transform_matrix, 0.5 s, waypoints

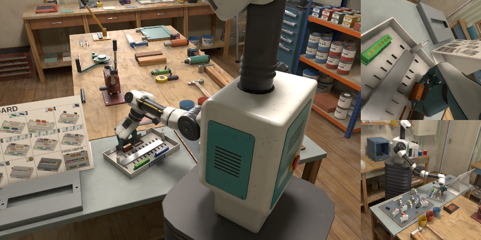R 611 -206 25, 20 -11 -97, 18 98 -7, 21, tips 15 22 124, 16 71 125, 6 45 63, -10 43 56, -22 42 51. Base. Camera -197 494 812, 50 -68 -53, -81 -59 -1
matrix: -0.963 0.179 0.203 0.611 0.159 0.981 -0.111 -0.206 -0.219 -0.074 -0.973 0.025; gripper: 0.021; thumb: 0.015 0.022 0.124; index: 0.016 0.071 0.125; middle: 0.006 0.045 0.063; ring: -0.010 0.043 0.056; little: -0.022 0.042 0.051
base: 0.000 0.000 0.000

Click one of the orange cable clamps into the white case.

matrix: -0.962 0.179 0.204 0.611 0.158 0.981 -0.114 -0.206 -0.221 -0.077 -0.972 0.025; gripper: 0.033; thumb: 0.015 0.014 0.125; index: 0.016 0.080 0.125; middle: 0.006 0.044 0.068; ring: -0.010 0.041 0.058; little: -0.021 0.040 0.053
